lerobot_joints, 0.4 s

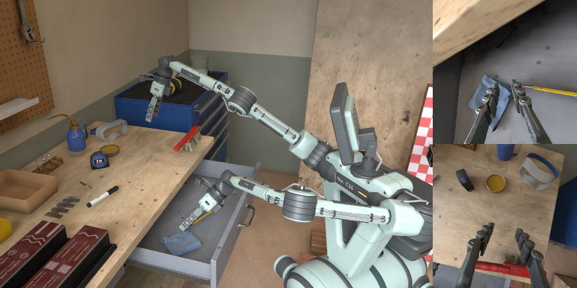R joints 132 27 105 31 47 86 -17, 546 -722 327, 25 -23 -94, -67 -74 1, 50. L joints 102 -22 -108 71 64 -62 -125, 569 -324 43, 62 -26 -75, -66 -68 -31, 26. Torso joints 246. Camera 979 731 926, -40 -80 -44, -89 45 0
{"right_j1.pos": 131.7, "right_j2.pos": 27.1, "right_j3.pos": 105.1, "right_j4.pos": 30.9, "right_j5.pos": 47.4, "right_j6.pos": 85.6, "right_j7.pos": -17.2, "right_grip.pos": 43, "left_j1.pos": 101.6, "left_j2.pos": -22.1, "left_j3.pos": -107.5, "left_j4.pos": 70.6, "left_j5.pos": 64.5, "left_j6.pos": -61.7, "left_j7.pos": -124.9, "left_grip.pos": 23, "t1.pos": 246.4}

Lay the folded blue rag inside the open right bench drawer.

{"right_j1.pos": 131.7, "right_j2.pos": 27.1, "right_j3.pos": 105.1, "right_j4.pos": 30.9, "right_j5.pos": 47.4, "right_j6.pos": 85.6, "right_j7.pos": -17.2, "right_grip.pos": 43, "left_j1.pos": 103.0, "left_j2.pos": -23.2, "left_j3.pos": -105.5, "left_j4.pos": 70.1, "left_j5.pos": 65.9, "left_j6.pos": -63.0, "left_j7.pos": -126.2, "left_grip.pos": 23, "t1.pos": 246.4}
